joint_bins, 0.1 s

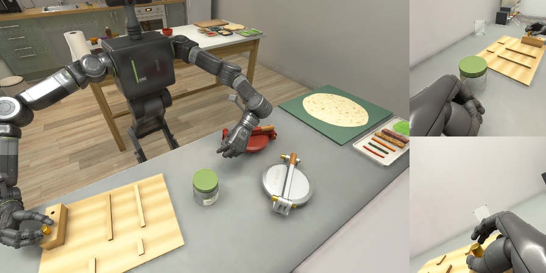R joints 41 79 -77 60 -134 -53 -71, 487 -567 1031, 61 76 -23, 78 -53 34, 26, tips 15 26 124, 24 67 125, 6 67 125, -10 40 66, -21 39 60. L joints 79 15 -70 43 115 -71 -18, 583 18 1055, -44 -37 -82, -65 76 0, 0, tips 21 -44 80, 17 -48 124, 6 -44 74, -10 -40 66, -22 -38 60. Torso joints 371. Base. Camera 950 -323 1593, -59 44 -68, 60 80 -1

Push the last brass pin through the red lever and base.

128 128 128 128 128 128 128 64 128 130 128 127 127 128 128 127 128 128 128 128 128 128 128 128 128 128 128 128 128 128 0 128 128 128 128 128 128 128 128 128 128 128 128 128 128 128 128 128 128 128
